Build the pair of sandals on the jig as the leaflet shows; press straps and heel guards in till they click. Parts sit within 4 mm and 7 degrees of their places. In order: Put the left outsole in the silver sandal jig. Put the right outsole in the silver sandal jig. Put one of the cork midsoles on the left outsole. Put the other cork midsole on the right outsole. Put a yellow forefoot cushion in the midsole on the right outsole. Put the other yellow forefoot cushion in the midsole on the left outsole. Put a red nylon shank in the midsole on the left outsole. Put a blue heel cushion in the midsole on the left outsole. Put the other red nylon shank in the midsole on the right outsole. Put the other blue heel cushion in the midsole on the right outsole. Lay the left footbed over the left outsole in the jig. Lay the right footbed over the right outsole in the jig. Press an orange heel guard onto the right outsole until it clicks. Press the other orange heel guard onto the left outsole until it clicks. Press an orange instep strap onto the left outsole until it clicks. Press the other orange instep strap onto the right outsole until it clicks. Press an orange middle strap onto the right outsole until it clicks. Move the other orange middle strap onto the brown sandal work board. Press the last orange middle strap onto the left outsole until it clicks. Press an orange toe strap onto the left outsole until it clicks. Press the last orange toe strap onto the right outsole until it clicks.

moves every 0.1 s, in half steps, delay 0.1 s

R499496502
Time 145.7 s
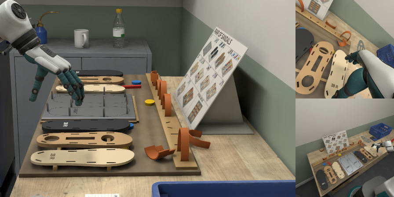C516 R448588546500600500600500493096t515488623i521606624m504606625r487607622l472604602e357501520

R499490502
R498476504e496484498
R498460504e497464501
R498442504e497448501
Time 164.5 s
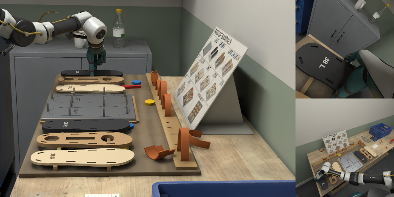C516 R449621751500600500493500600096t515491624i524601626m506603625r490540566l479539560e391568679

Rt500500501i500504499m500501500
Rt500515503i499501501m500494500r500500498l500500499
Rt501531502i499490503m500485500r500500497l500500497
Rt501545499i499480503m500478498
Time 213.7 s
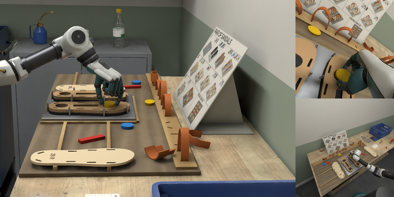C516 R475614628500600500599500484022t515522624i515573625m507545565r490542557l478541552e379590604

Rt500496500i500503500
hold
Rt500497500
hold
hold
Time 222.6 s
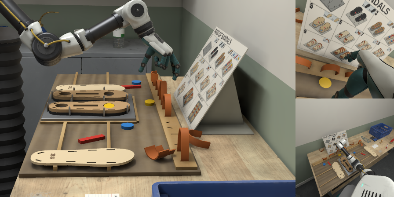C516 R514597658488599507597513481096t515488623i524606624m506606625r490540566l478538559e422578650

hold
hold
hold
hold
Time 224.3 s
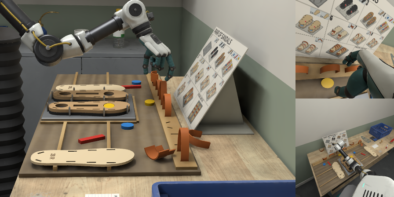C516 R513599660491599508588511454064t515508624i524587625m506587625r490540566l478538559e422580657

R490506506495542497500t500503500i500499500m501500500
R490504506495540497500t500508500i500497500m500499500r500500499l501501499
R491504505496540498500t500502500m500498500r499500500l501501500
R491504505496540500500t500499500i500498500m500498500
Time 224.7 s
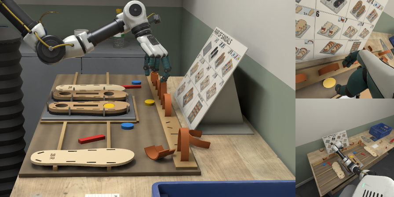C516 R512600660494600507573509432055t515514624i524583625m506584625r490540566l479539559e422581664

R490506506496542500500r500500501l500500501
R490506506496542500500
R490506506496540498500
R491506505496540498500
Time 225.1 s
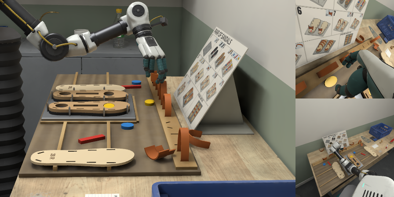C516 R511602661496600506551507414056t515512624i524582625m507582625r490540566l479539560e424580670

R490506506496540500500
R491508505496542500500
R490508506496542500500
R490510506495542497500
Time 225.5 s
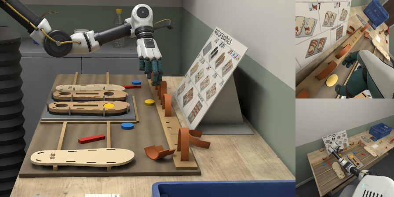C516 R510604662498600504526504404056t515512624i524582625m507582625r490540566l479539560e426577676

R490510506495540497500
R491516505496538498500
R491516505497538501500
R494520504497532501500
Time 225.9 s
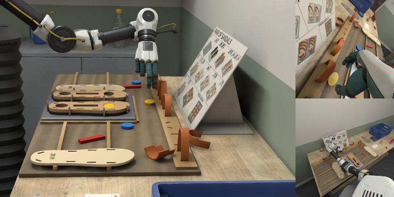C516 R508607663500600501500501400056t515512624i524582625m507582625r490540566l479539560e429574680

R496520505498524499500
R495514502498512499500
hold
hold
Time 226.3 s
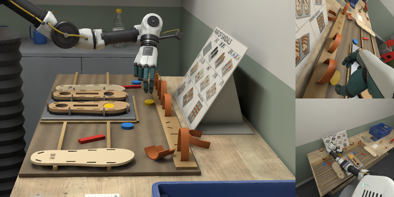C516 R508611663500600500485500401056t515512624i524582625m507582625r490540566l479539560e431570682

hold
R497518501500502500500
R499538502500504500500
R498550504
R499544502
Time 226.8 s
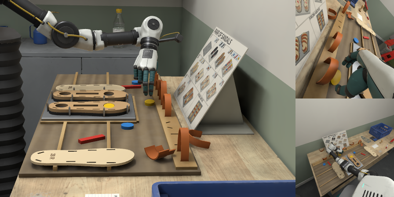C516 R508615663500600500484500401056t515512624i524582625m507582625r490540566l479539560e431570683

R497536501
R496524500
R495512502
hold
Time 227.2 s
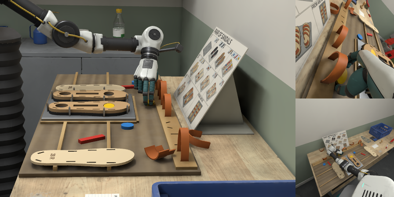C516 R508623663500600500484500401056t515512624i524582625m507582625r490540566l479539560e431570683

hold
Rt500506500i500494500m500494500
Rt500503500i500499500m500499500
Rt500508500i500496500m500496500r500500498l500500499
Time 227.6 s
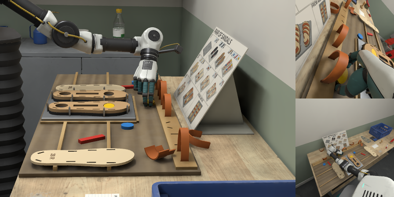C516 R508623663500600500484500401053t515513624i524580625m507581625r490540566l479539560e431570683

Rt501514498i500494499m500494499r500500497l500500497
Rt501515498i499492499l501500497
Rt501514498i499492499m499493499r500500497
Ri499492499m499493499r500500497l501501497
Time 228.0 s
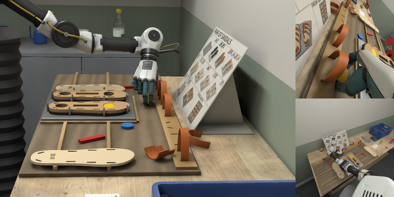C516 R508623663500600500484500401044t515519624i524578625m507578625r490540564l479539557e431570683

R497498501i499491499
Rt500513498m500493499r500500497
Rr500500497l500500498
R497488501
R496472498502498501500r500501497l500500498
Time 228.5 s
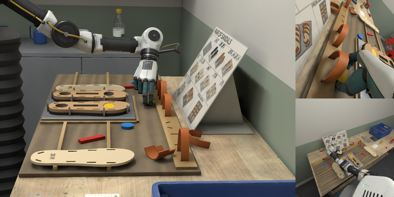C516 R508623663500600500484500401042t515519624i523576625m506576625r490540560l479540554e431570683

R494462495505494503500
R491462487512486508500
R486470482518480513500r499501499l500501499
R488474479524474516500
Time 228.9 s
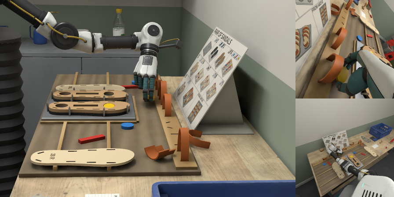C516 R507619662498600504488503401042t515519624i523576625m506576625r490541557l479540552e430572681

R486480478525470517500
R486482478524468514500r500502499l500501499
R487482481523466511500
R486482482522466510500
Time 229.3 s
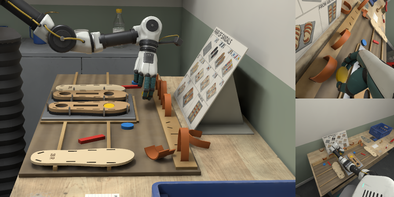C516 R505615658485597518505518402042t515519624i523576625m506576625r490542556l478541551e430573673

R486484482523466509500
R488486483522464506500
R488486483522464506500
R489486486520462505500
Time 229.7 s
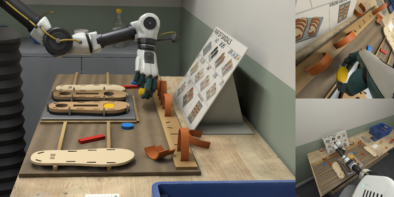C516 R503613655475593527526533409042t515519624i523576625m506576625r490543556l478542551e428575665

R487488485519462502500
R488488488518462500500
R488488488518462500500
R489488490516462499500
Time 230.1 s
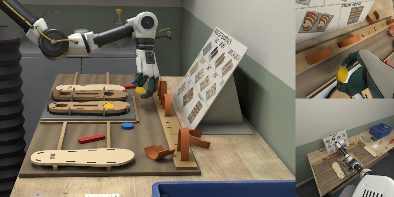C516 R500611652465588531546545424042t515519624i523576625m506576625r490543556l478542551e426575656

R487488489514460498500
R486488491514460498500
R488488492515460496500
R488490492513460495500
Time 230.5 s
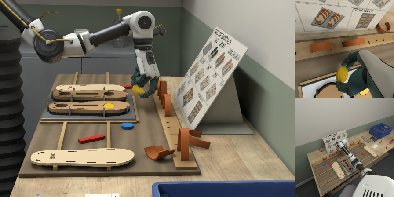C516 R498609650457586529564551443042t515519624i523576625m506576625r490543556l478542551e424575648

R488490492512460494500
R487490496512460494500
R487490496512460493500
R487490496511460492500
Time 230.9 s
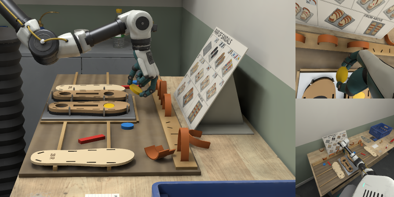C516 R496608649453585524578553467042t515519624i523576625m506576625r490543556l478542551e422574641

R487490498511460492500
R487490500509460491500
R487492500509460491500
R485492499509460491500
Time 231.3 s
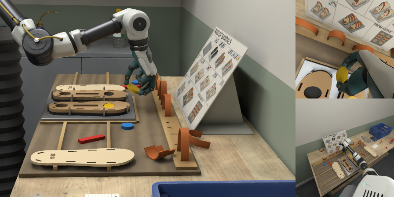C516 R494607648451586517586550493042t515519624i523576625m506576625r490543556l478542551e419573634

R486490502509460491500
R485490504509460491500
R485492504507460490500
R484494506508460488500
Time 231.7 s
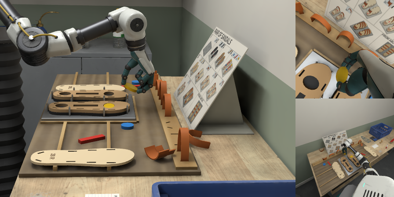C516 R492606647453588509587545519042t515519624i523576625m506576625r490543556l478542551e416571628

R484492506508460488500
R483492507508460488500
R482492509508460488500
R481494511508460488500
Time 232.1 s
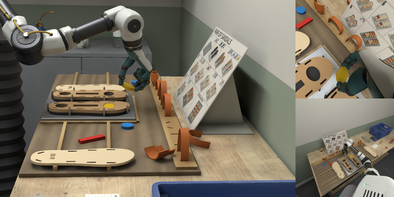C516 R490605648458591501582537544042t515519624i523576625m506576625r490543556l478542551e413569623

R481494511506460487500
R481494511506460487500
R481496513508460488500
R480496515508460488500
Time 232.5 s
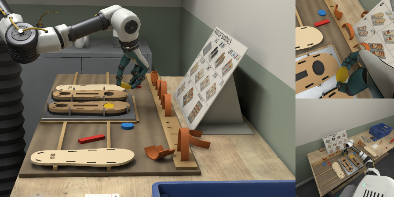C516 R487605649467594495570528566042t515519624i523576625m506576625r490543556l478542551e410566618

R479496516508460488500
R479496516506460487500
R478498518508460488500
R475498519509460486500
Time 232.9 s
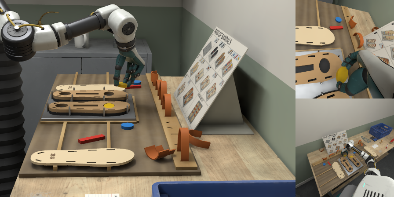C516 R483605652476597492551520584042t515519624i523576625m506576625r490543556l478542551e408564614

R474500521509462486500
R474500521509462486500
R474502523511460487500
R471504524511460487500
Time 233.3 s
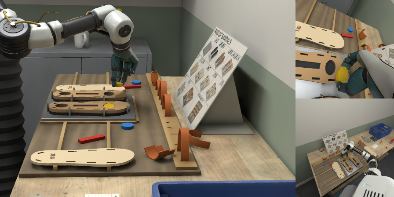C516 R479605655487599492529511595042t515519624i523576625m506576625r490543556l478542551e406562611

R470508526511462487500
R471510524510464489500
R475518519509470491500
R481526516505478494500
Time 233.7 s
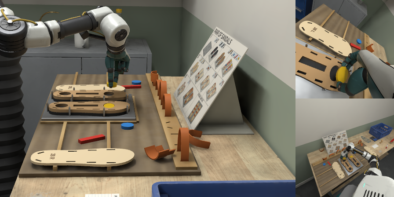C516 R474607660497600497504503600042t515519624i523576625m506576625r490543556l478542551e404560609

R489524510504488495500
R495512506
hold
hold
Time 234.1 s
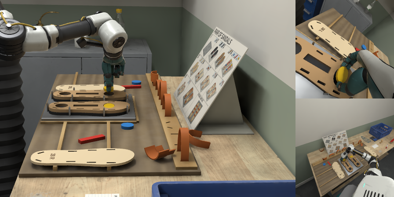C516 R472612662500600500493500600042t515519624i523576625m506576625r490543556l478542551e402563610

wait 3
R499498502
R501498503
hold
hold
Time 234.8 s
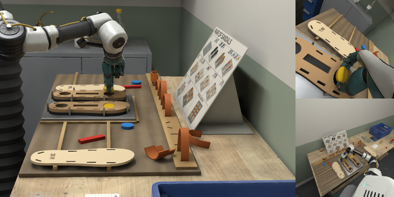C516 R472612662500600501494499600042t515519624i523576625m506576625r490543556l478542551e402563610

hold
R497508496
R496516494498498499500t500510499i500495500m501495499
R498514495t500503500i500498500m500498500
Rt500499500i500501500m500501500
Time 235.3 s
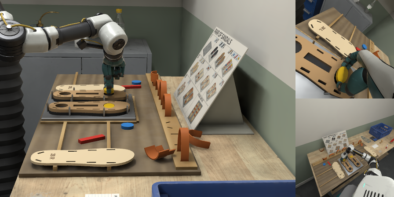C516 R472614661500600500493500600042t515519624i523576625m506576625r490543556l478542551e402564611

Rt500497500i500503500m499503500
Rt500496500i500505500m500505500
Rt500493500i500507500m500506500r500498504l500498504
Rt501495500i500507500m500506500r500499504l500499503
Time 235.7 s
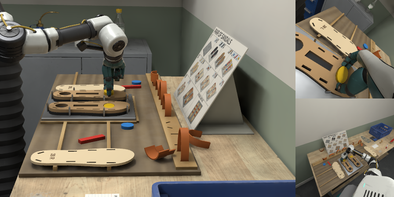C516 R472614661501600500493500600048t514516624i524579625m506579625r490543556l478542551e402565611

Ri500502500m500505500r500498507l501498506
Ri500498500m500502500r500500504
Rr500500503l500500503
Rm500499500r500500502l500500502
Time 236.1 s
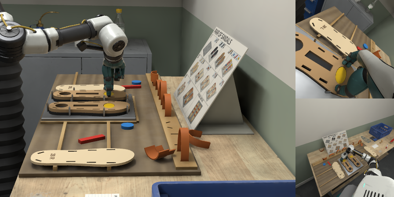C516 R472614661501600500493500600058t515511624i524584625m506585625r490541562l479540556e402565611

Rm500498500r500500502l500500502
hold
Rr500500502
R502492510t500512500i500488500m500489500r500499501
R511480523m500488500r500499501
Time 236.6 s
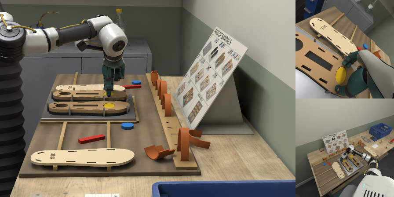C516 R472614661500600500493500600056t515511624i524582625m506583625r490541565l478540559e402565611

R522474546503500499500t500511500i500488500m500488500
R536478568504502497500m500495500
R542488589t500503500i500496500m500495500
R543494600503500499500t500503500
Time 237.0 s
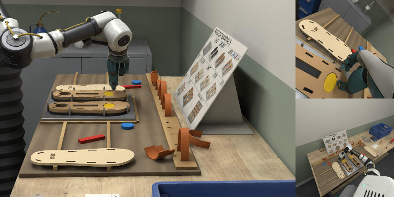C516 R477611670501600502493498600031t515523625i524568625m506570625r490540566l478540559e406571619

R539498605t500501500m500499500
R536500606503496499500t500507498i500496499m500497499r500500499l501500499
R530500605t500503499i500498499m500498499r500500499l501500500
R527500606500496500500t500507498i499497499m500496499r500500498l500500499
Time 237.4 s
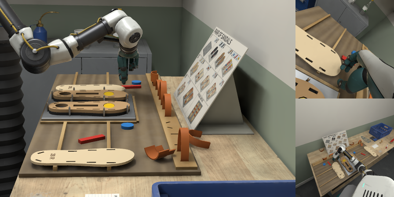C516 R485611690501600503492497600023t515528624i524565625m506566625r490540566l479540559e414582643

R522502606500494500500t501510498i499496499m500495499r500500497l500500497
R520502607500492500500t501510498i499496499r500500497
R513502593500494500500t499495502i501504501m500503501r500500502l500500502
R508500572500496500500r500500502l500499503
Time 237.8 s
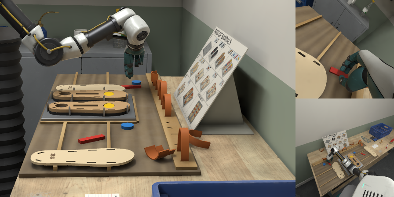C516 R489612710500600504488496599009t516537622i523561624m506561624r490540563l479540556e420583667

R503500546r500500502
R500498522500498500500r500500501
hold
Rt500499500
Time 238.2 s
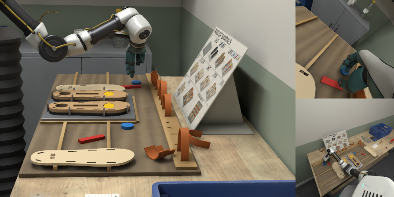C516 R490613718500600504486496599024t515528625i524567625m506566625r490540565l478539559e421582677

hold
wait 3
R496496498
hold
hold
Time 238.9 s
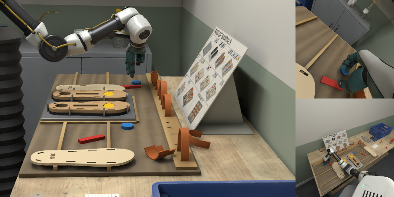C516 R490613718500600504486496599024t515527624i524567625m506566625r490540566l478539559e422582677

hold
hold
R496498503 B498494500
B496485501
B493475502
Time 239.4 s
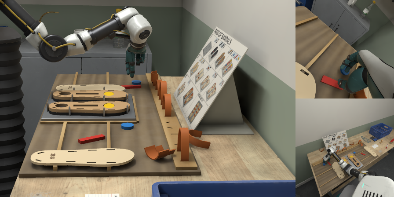C516 R490613718500600503486496599024t515527624i524567625m506566625r490540566l478539559e422582676

B490467502
B488463502
R498496495 B489463502
B490466502
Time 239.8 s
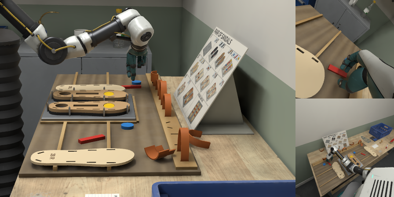C516 R492613705500600504486496599024t515527624i524567625m506566625r490540566l478539559e423582663

B492474501
R497496512498500499500 B495484501
B498494500
hold
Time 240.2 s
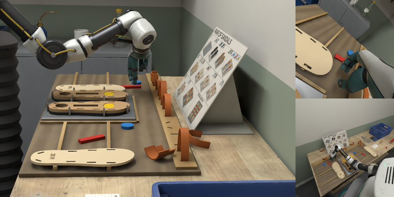C516 R493613693500600504486496599024t515527624i524567625m506566625r490540566l478539559e425582653

hold
hold
hold
hold
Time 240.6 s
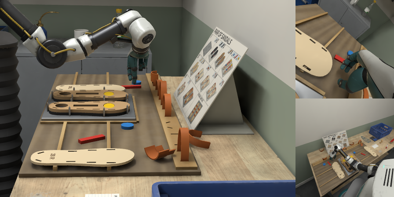C516 R493613695500600503485497599024t515527624i524567625m506566625r490540566l478539559e425582652

hold
hold
hold
R494494526498496499500
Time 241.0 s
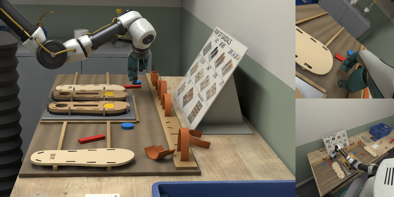C516 R493613694500600503486497599024t515527624i524567625m506566625r490540566l478539559e425582652

R491492551498494499500
R489490579496490500500
R488490590496490500500
R488490581496490498500
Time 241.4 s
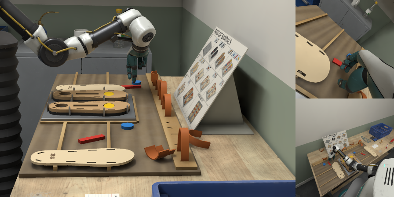C516 R492612702500600502482498598024t515527624i524567625m506566625r490540566l478539559e425581660

R491492560496492498500
R493492532
hold
R497496501
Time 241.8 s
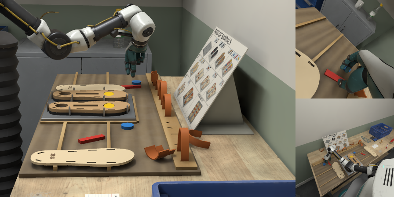C516 R491611714500600500477500597024t515527624i524567625m506566625r490540566l478539559e425577670

hold
hold
R497518501
R497540501
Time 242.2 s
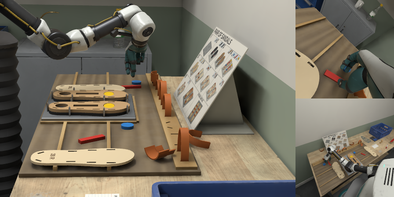C516 R491611714500600500477500597024t515527624i524567625m506566625r490540566l478539559e425577670

R496552498502500501500
R498544499
R498536499
R497528501
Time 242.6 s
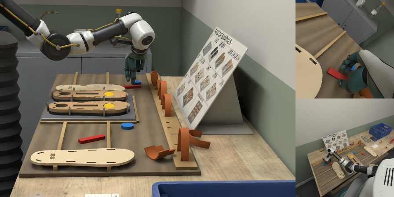C516 R491620714500600500477499597024t515527624i524567625m506566625r490540566l478539559e424578669

hold
R495504502
hold
Rt501505500i500495500m500496500
